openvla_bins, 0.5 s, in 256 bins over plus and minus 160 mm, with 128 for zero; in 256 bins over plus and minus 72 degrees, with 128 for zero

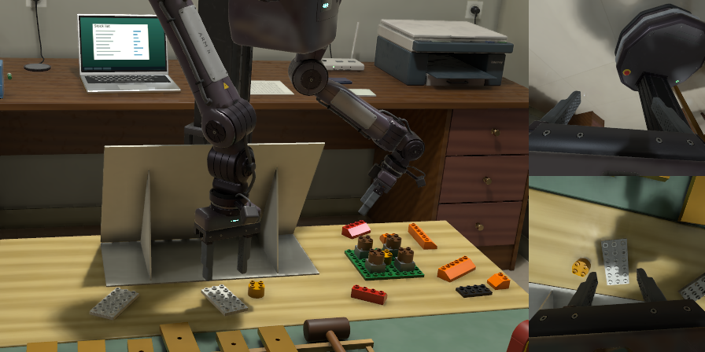R -71 170 1461, -7 94 34, -86 12 -50, 60. L 281 80 2248, -55 78 28, -16 23 -96, 110. Base. Camera 1472, 6 -94 -34

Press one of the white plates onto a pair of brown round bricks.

127 160 139 128 128 128 140 128 128 128 128 128 128 255 128 128 128
